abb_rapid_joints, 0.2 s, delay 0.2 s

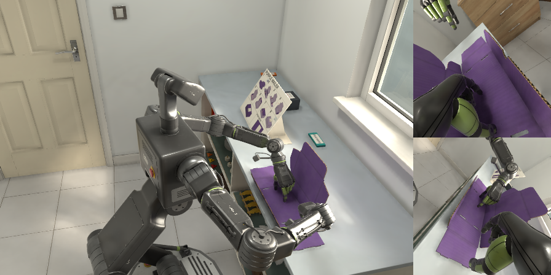R joints 20 92 -31 106 127 -51 -79, 402 -374 879, 24 3 -97, 29 95 10, 37, tips 15 11 125, 15 83 126, 6 44 75, -10 40 66, -21 39 60. L joints 66 5 -77 64 89 -59 -49, 490 -111 777, 6 -1 -100, 13 99 0, 44, tips 16 -5 124, 15 -86 125, 6 -43 73, -10 -40 64, -21 -39 58. Torso joints 354. Base. Camera -350 -1037 1905, 37 74 -56, 90 -44 1
T_ROB_R: MoveAbsJ [20.3,91.8,-31.0,105.7,126.8,-50.7,-78.9], vmax, fine, tool0;
T_ROB_R: g_MoveTo 37.3;
T_ROB_R: Set_thumb [15.3,11.0,124.7];
T_ROB_R: Set_index [15.2,82.9,125.6];
T_ROB_R: Set_middle [6.1,43.6,74.7];
T_ROB_R: Set_ring [-9.7,40.5,66.2];
T_ROB_R: Set_little [-20.8,39.2,59.7];
T_ROB_L: MoveAbsJ [66.4,5.3,-77.4,64.4,89.3,-59.4,-49.2], vmax, fine, tool0;
T_ROB_L: g_MoveTo 44.4;
T_ROB_L: Set_thumb [15.7,-5.2,124.4];
T_ROB_L: Set_index [14.7,-85.6,125.3];
T_ROB_L: Set_middle [6.2,-43.4,72.6];
T_ROB_L: Set_ring [-9.7,-40.2,64.2];
T_ROB_L: Set_little [-21.1,-39.4,58.2];
Set_torso [354.0];
Set_base [0.0,0.0,0.0];

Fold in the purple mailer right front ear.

T_ROB_R: MoveAbsJ [30.5,74.6,-29.0,103.9,108.8,-63.3,-66.6], vmax, fine, tool0;
T_ROB_R: g_MoveTo 37.5;
T_ROB_R: Set_thumb [15.4,10.9,124.7];
T_ROB_R: Set_index [14.5,82.8,125.5];
T_ROB_R: Set_middle [6.1,44.3,74.2];
T_ROB_R: Set_ring [-9.7,40.5,66.3];
T_ROB_R: Set_little [-21.1,39.2,59.0];
T_ROB_L: MoveAbsJ [65.7,14.0,-77.5,69.5,90.7,-58.3,-48.7], vmax, fine, tool0;
T_ROB_L: g_MoveTo 37.7;
T_ROB_L: Set_thumb [15.1,-9.9,124.5];
T_ROB_L: Set_index [14.9,-83.5,125.3];
T_ROB_L: Set_middle [6.2,-43.4,68.6];
T_ROB_L: Set_ring [-9.6,-40.1,59.5];
T_ROB_L: Set_little [-20.9,-39.4,54.6];
Set_torso [352.3];
Set_base [-6.6,-16.7,-3.9];
